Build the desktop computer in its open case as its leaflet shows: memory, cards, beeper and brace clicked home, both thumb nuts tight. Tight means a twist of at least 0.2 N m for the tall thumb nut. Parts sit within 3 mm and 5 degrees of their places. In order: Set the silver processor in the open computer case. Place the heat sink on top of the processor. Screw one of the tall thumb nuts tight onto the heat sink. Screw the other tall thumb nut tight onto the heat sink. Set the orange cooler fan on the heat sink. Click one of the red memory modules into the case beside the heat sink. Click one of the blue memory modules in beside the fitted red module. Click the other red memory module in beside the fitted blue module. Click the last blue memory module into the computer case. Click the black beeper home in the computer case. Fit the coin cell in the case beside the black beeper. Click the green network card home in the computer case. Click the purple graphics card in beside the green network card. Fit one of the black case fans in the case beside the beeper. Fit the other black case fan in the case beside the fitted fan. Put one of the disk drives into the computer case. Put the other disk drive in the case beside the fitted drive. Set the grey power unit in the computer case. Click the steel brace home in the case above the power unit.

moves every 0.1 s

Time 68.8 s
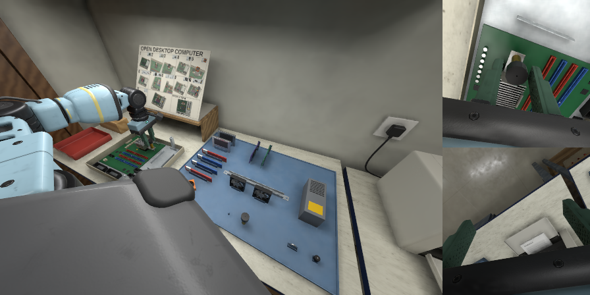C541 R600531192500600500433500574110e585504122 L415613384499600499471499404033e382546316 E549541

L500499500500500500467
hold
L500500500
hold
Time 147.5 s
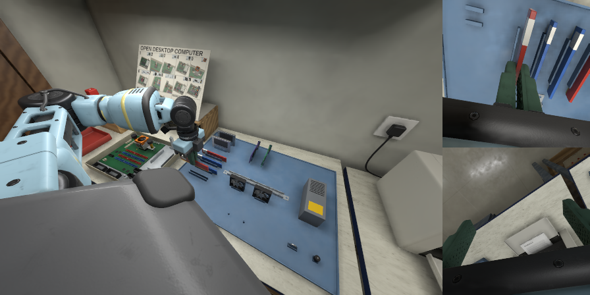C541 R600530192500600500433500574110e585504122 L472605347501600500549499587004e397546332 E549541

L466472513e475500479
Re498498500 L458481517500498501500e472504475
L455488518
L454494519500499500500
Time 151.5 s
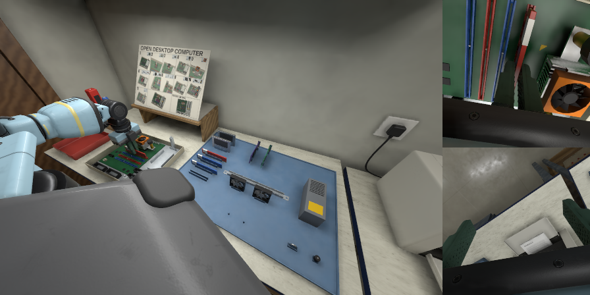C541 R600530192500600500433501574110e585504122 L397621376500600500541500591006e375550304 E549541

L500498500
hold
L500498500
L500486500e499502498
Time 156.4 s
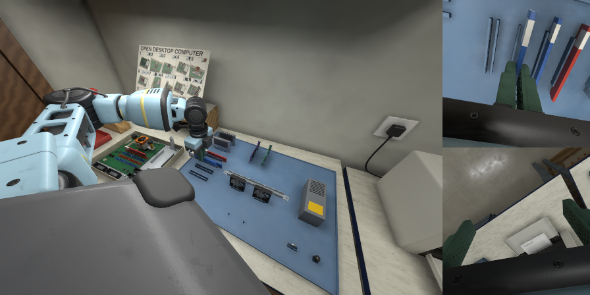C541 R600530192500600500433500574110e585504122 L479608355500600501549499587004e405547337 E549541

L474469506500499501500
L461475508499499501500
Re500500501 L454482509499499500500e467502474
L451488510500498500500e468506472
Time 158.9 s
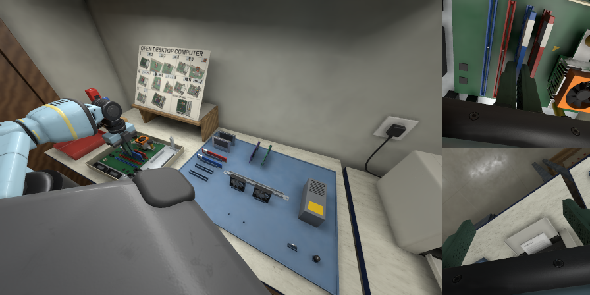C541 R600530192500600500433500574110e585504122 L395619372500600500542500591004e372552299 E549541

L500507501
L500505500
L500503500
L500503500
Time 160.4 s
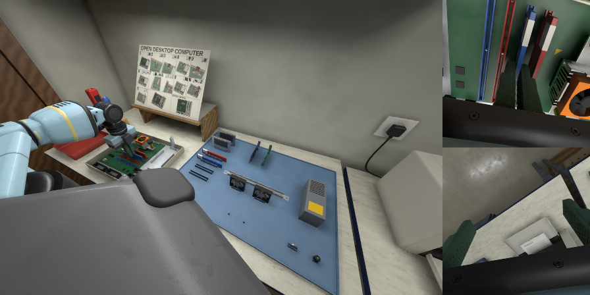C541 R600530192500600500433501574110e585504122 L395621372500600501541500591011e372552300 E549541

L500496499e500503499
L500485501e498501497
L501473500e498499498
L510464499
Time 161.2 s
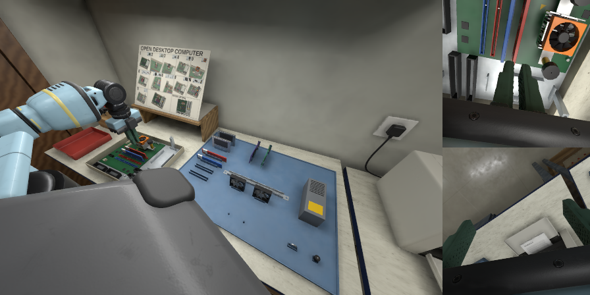C541 R600530192500600500433501574110e585504122 L407602372500600501542499591008e374549303 E549541

L551495500499502500500
L550498500
L551499500500501500500
L552500500500501499500
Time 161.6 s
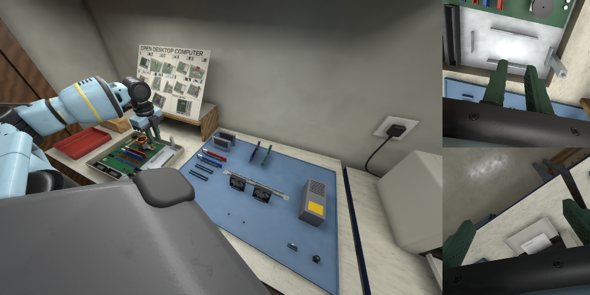C541 R600530192500600500433501574110e585504122 L432600372500600500544500590022e381548315 E549541

L552500500500501499500
L550501501500501500500
L551500501500502500500
L551500500
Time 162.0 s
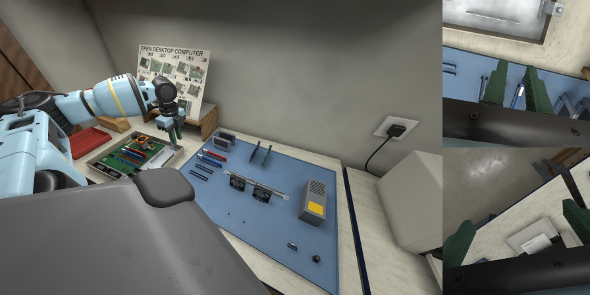C541 R600530192500600500433501574110e585504122 L454600373500600500546500589022e392546328 E549541

L551502500
L551504500500501500500
L550507500500502499500e537496524
L548513500
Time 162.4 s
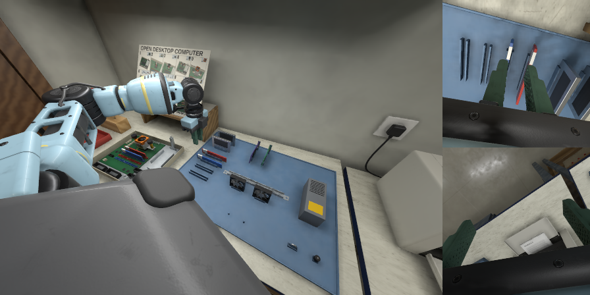C541 R600530192501600500433501574110e585504122 L477602373500600500548500588022e408545339 E549541

L544518501500501500500
L531524500
L517524500
L506515500
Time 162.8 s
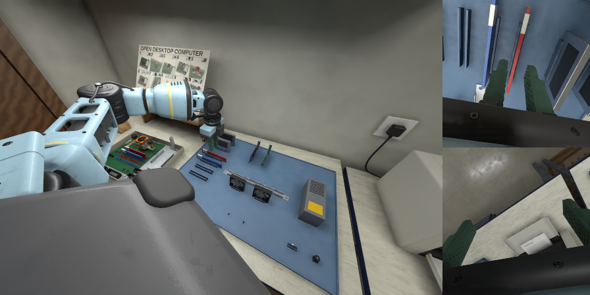C541 R600530192500600500433501574110e585504122 L491612373499600500548501588022e421546345 E549541

hold
hold
L500500500
L500502500
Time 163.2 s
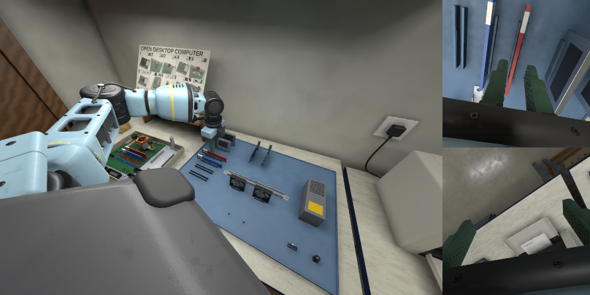C541 R600530192500600500433500574110e585504122 L491613373500600500548500588022e421546345 E549541

L498512500
L497521499500500499500
L498523499
L499519500
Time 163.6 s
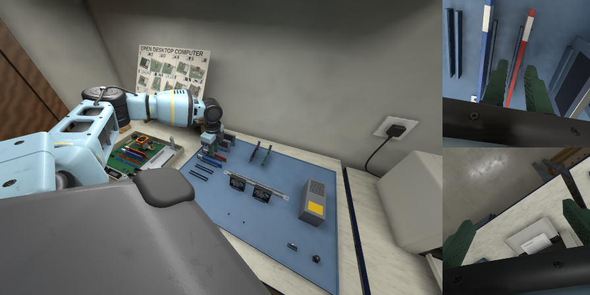C541 R600530192500600500433500574110e585504122 L491620373501600500548500588022e421548345 E549541

L500510500
hold
L500500500
L500500500500500500478
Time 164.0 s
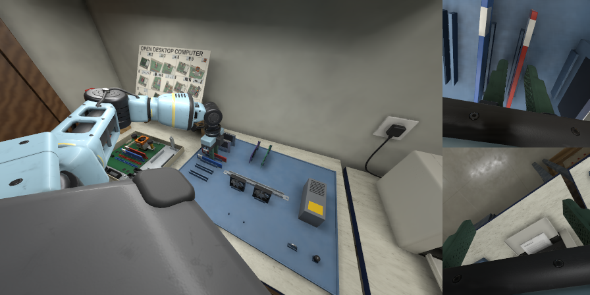C541 R600530192500600500433500574110e585504122 L491623373501600500548499588022e421549345 E549541

hold
hold
hold
L499499499
L499492499
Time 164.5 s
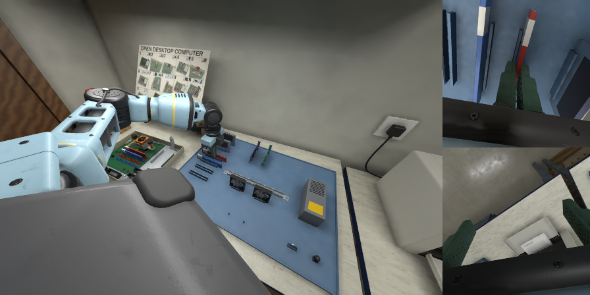C541 R600530192500600500433500574110e585504122 L491623373501600500548499588004e421549345 E549541

L499483499e499493500
L499477499e499492500
L500476500e499493500
L500485500
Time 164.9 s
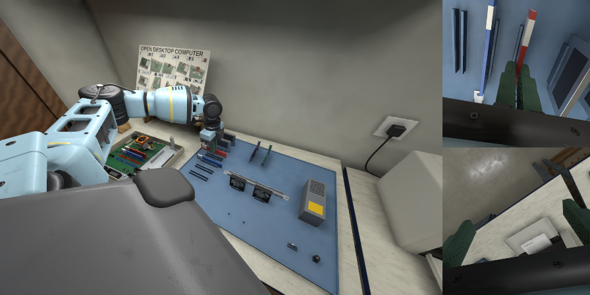C541 R600530192500600500433500574110e585504122 L491614373501600500548499588004e420546344 E549541

hold
hold
hold
L495486500
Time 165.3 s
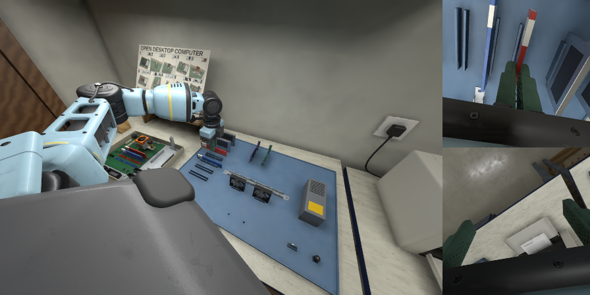C541 R600530192500600500433500574110e585504122 L490612373501600500548500588004e420546344 E549541

L488472500
L475468499
L462473498
L454481497500499501500
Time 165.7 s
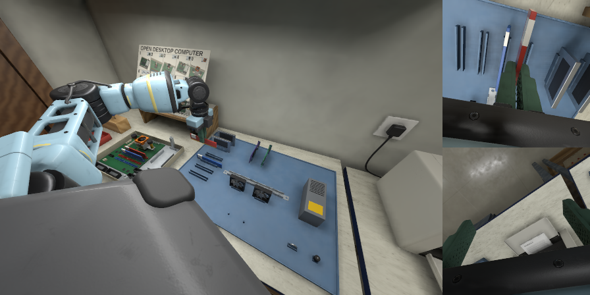C541 R600530192500600500433500574110e585504122 L477599372501600500548499588004e410544340 E549541

L450489497500498501500
L449494498
L449497498499499500500
L449499497
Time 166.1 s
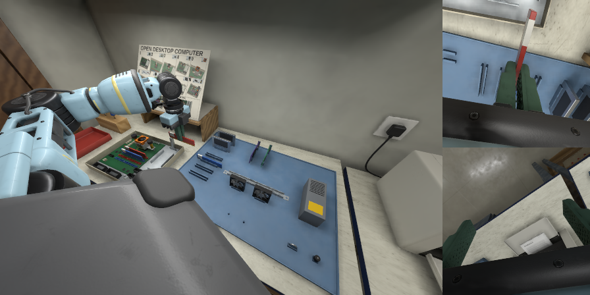C541 R600530192500600500433500574110e585504122 L455597371501600500546500589004e393546328 E549541

Re500500500 L449500497500499501500e470508471
L449500498
L450500498500499500500
L448500497500498500500
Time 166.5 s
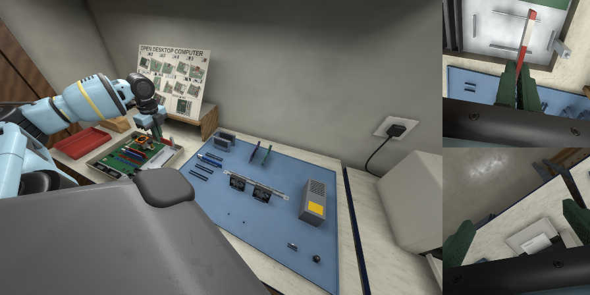C541 R600530192500600500433500574110e585504122 L432597370501600500545500589004e381549315 E549541

L449501497e481505472
L449502498500499501500e484506473
L449505498500499501500e486505474
L450510498500498500500e488504475
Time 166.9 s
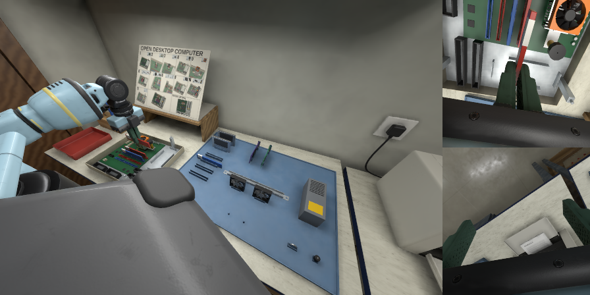C541 R600530192500600500433500574110e585504122 L409599368500600500543500590004e374551302 E549541

L453516498e490504478
L460526498500499501500e492504483
L470535498e495504488
Re501501500 L483534499e498505494
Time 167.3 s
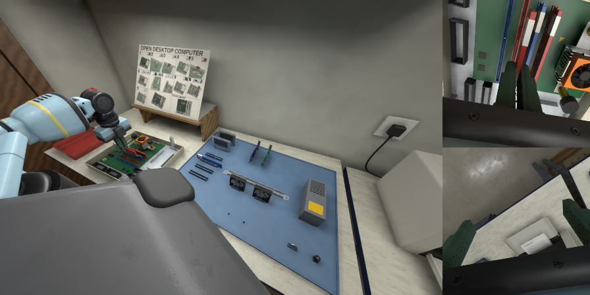C541 R600530192500600500433500574110e585504122 L393611367500600499542501591004e370552294 E549541

L494527500e500505498
L500515500
L501505500
L500500500
hold
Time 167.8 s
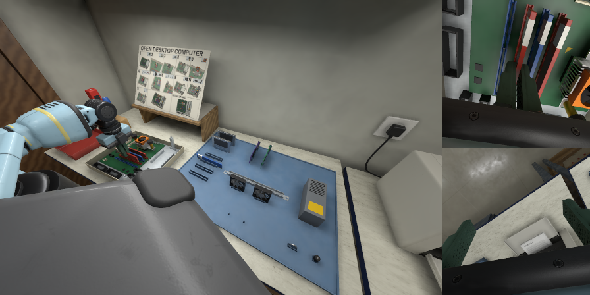C541 R600530192500600500433500574110e585504122 L393617367500600500542500591004e370554294 E549541

L500501500
L500506501500499499500
L500510501
L500510500500500499500
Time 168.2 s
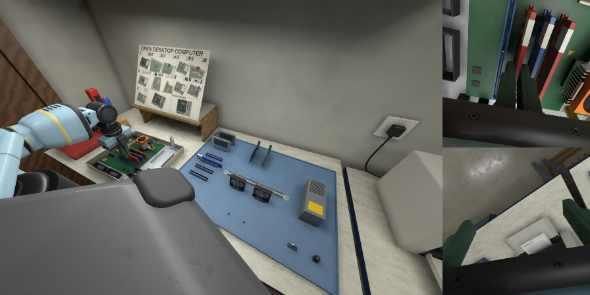C541 R600530192500600500433500574110e585504122 L393620367501600500541500591004e371554294 E549541

L500507500
L500505500
L500503500
L500504500
L500504500
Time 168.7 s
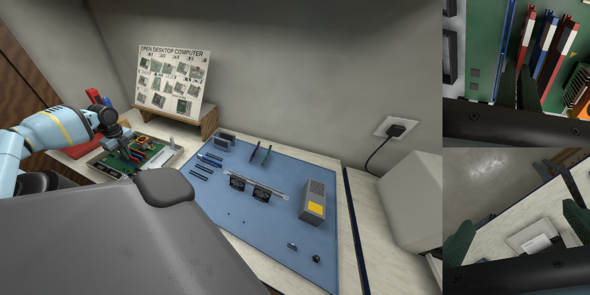C541 R600530192500600500433500574110e585504122 L393622368501600500541500591004e371555295 E549541

hold
hold
L500501500
L500498500
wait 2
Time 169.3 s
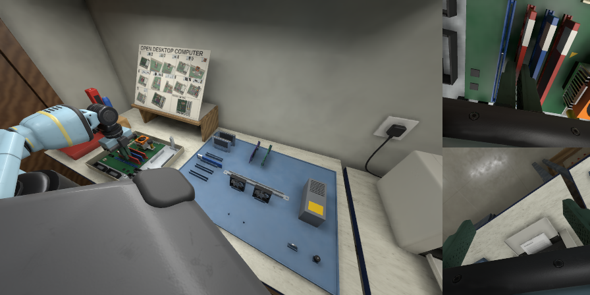C541 R600530192500600500433501574110e585504122 L393621367501600500541500591004e371554294 E549541

hold
L500498500500500500514
L500498500500500500505
L500498500
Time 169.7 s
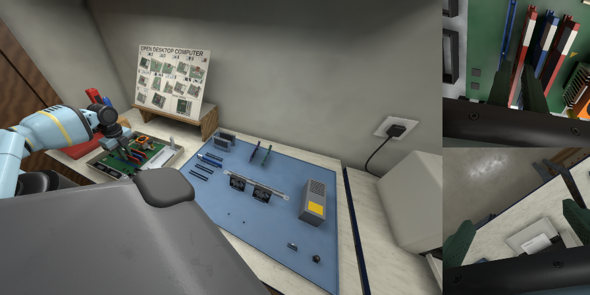C541 R600530192500600500433500574110e585504122 L393621367501600500541500591009e371554295 E549541

hold
hold
hold
L500492500
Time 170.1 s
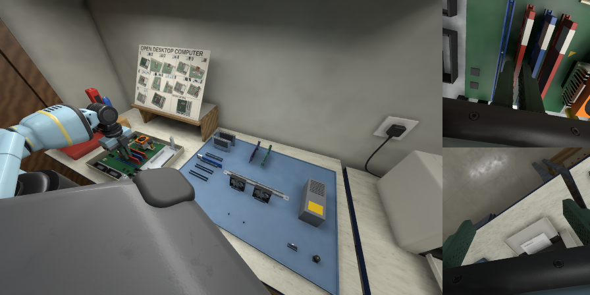C541 R600530192500600500433501574110e585504122 L393621367501600500541500591008e371554295 E549541

L500477499e499499498
L507465499e499497499
L519461499e501495505
L534467499500501500500e503495512
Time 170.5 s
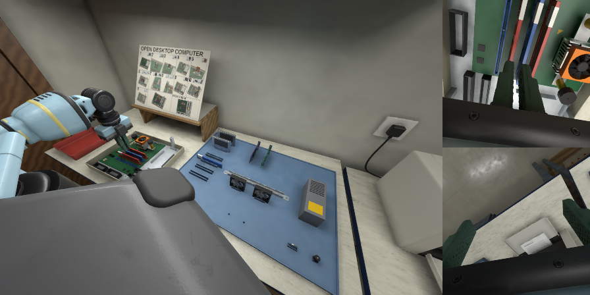C541 R600531192500600500433501574110e585504122 L399606367501600500541499591008e371553295 E549541

L545479498e506496517
L551489498500501500514e509497521
L554495498500502500500e512497525
L555498497e514495528
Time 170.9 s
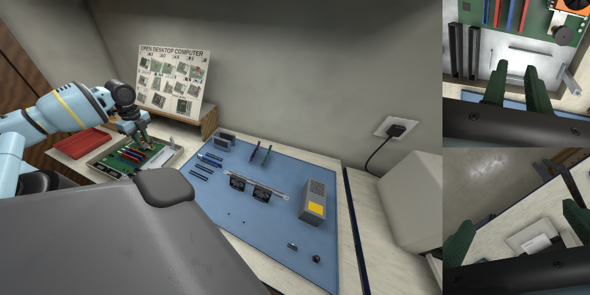C541 R600530192500600500433501574110e585504122 L419601367501600501543499590022e374551304 E549541

L555499497499501500500e517494530
L554500498499502500500e520495531
L554500498e523495532
L555500498500501499500e526495532
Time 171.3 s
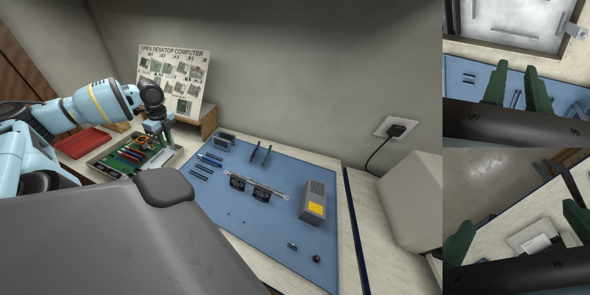C541 R600530192501600500433501574110e585504122 L446600366500600500545500589022e383549318 E549541

L555501497500502500500
L554502498
L554504498500501500500
L553509498500501499500
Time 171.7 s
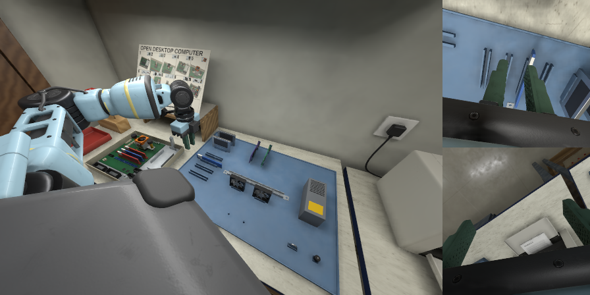C541 R600530192501600500433501574110e585504122 L470602365500600500547500588022e398546332 E549541

L551515498500502499500
L541521498
L527526499e524499513
L513522500
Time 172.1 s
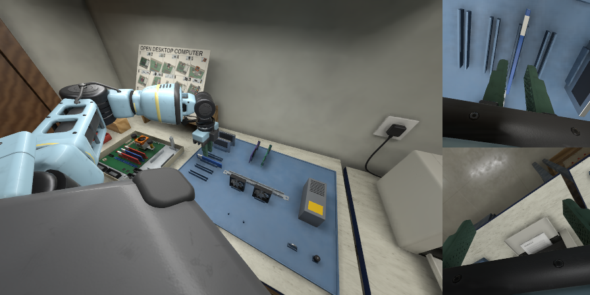C541 R600530192500600500433501574110e585504122 L486612364500600500548500588022e412545341 E549541

L504510500
hold
L500499500
hold
hold
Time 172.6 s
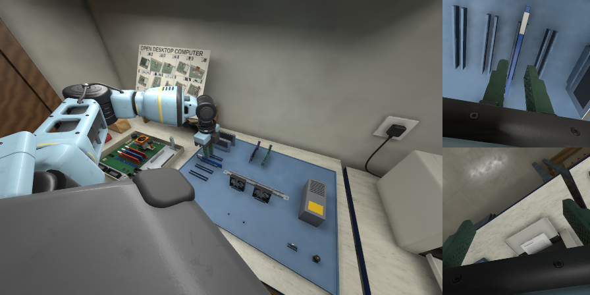C541 R600530192500600500433500574110e585504122 L486613364500600500548500588022e414545342 E549541

L498511499
L497521498
L498523499500501501500
L499518500
